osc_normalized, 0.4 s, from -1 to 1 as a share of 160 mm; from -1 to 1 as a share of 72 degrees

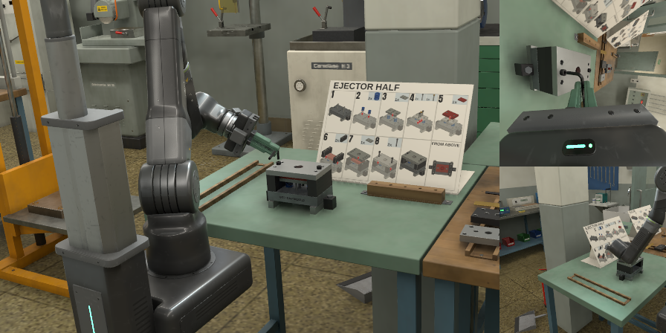R 434 -38 155, 27 -82 -50, 15 -48 87, 6. Base. Camera -932 -913 652, 78 54 -31, 55 -83 -8

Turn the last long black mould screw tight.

[-0.003, 0.007, -0.037, -0.001, 0.000, -0.024, 1.00, 0.000, 0.000, 0.000]
